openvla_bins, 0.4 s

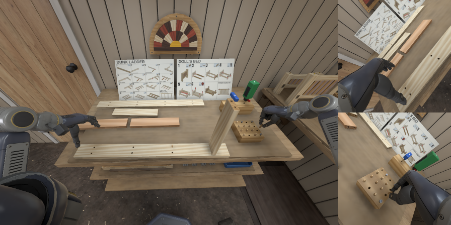R 484 58 635, 0 72 69, -37 -65 67, 0, tips 15 37 125, 16 55 127, 6 44 66, -10 42 59, -22 41 53. L -355 95 537, -1 72 69, -32 66 -68, 96, tips 15 9 124, 21 -103 125, 4 -102 126, -12 -103 121, -28 -102 103. Base. Head 10 44. Camera 1418, 0 -72 -69

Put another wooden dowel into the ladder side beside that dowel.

93 136 85 137 119 149 1 128 128 128 128 128 128 128 128 128 128 128 128 128 128 129 128 128 128 128 128 128 255 128 128 128 128 128 128 128 128 128 128 128 128 128 128 128 128 128 128 128 128
